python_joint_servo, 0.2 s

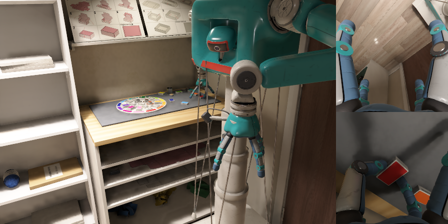R joints -34 -6 81 95 31 -88 -5, -183 -552 23, -1 -1 -100, 5 -100 0, 25, tips 0 -20 123, 95 0 109, 0 18 124, -93 0 111. L joints 19 77 -35 116 -107 80 -51, 343 424 198, 0 0 -100, 0 -100 0, 126, tips 0 73 123, 73 0 123, 0 -73 123, -73 0 123. Torso joints 618. Base. Camera 753 869 550, -40 -85 -35, -90 44 -4
right.servo_j([-0.591, -0.100, 1.422, 1.663, 0.544, -1.529, -0.095])
right.gripper.move(0.025)
right.move_thumb(0.000, -0.020, 0.123)
right.move_index(0.095, 0.000, 0.109)
right.move_middle(0.000, 0.018, 0.124)
right.move_ring(-0.093, 0.000, 0.111)
left.servo_j([0.335, 1.349, -0.614, 2.022, -1.875, 1.404, -0.897])
left.gripper.move(0.126)
left.move_thumb(0.000, 0.073, 0.123)
left.move_index(0.073, 0.000, 0.123)
left.move_middle(0.000, -0.073, 0.123)
left.move_ring(-0.073, 0.000, 0.123)
torso.move(0.618)
base.move(0.000, 0.000, 0.000)

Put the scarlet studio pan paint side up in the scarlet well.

right.servo_j([-0.593, -0.101, 1.422, 1.675, 0.547, -1.539, -0.090])
right.gripper.move(0.010)
right.move_thumb(0.000, -0.017, 0.122)
right.move_index(0.091, 0.000, 0.112)
right.move_middle(0.000, 0.014, 0.122)
right.move_ring(-0.091, 0.000, 0.113)
